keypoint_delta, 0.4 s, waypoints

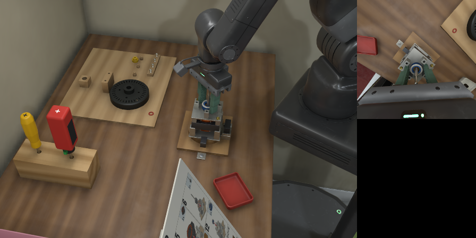R 82 717 788, -1 100 0, -57 0 82, 38. Camera 1633, 1 70 71, 100 -1 0

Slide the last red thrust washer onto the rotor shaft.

R500474500505501493496501506
